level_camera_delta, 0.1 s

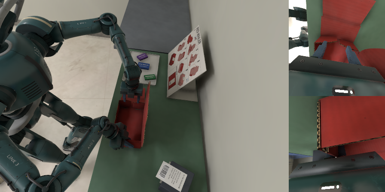R 4 829 335, 62 78 -7, 8 3 100, 9. L -5 789 570, 0 100 -1, 100 0 -8, 62. Base. Camera 867, 7 79 61, 100 -8 0

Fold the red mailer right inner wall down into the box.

R500501500499501500499 L500502500500500500500 B500500500
